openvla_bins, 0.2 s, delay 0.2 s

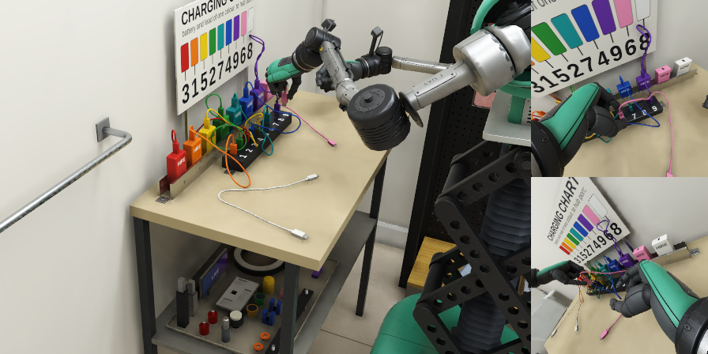R 169 -254 1729, -40 61 -68, -92 -23 33, 14, tips 15 26 124, 15 67 125, 7 43 74, -10 40 66, -21 39 59. L 49 -211 1595, 6 65 76, 92 25 -29, 3, tips 15 -34 124, 16 -58 125, 6 -45 63, -10 -42 56, -22 -42 51. Base. Camera 744, 4 -87 -50

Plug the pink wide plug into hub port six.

128 128 128 128 128 128 37 128 128 128 128 128 128 128 128 128 128 128 128 128 128 128 111 128 135 131 130 127 0 128 128 128 128 128 128 128 128 128 128 128 128 128 128 128 128 128 128
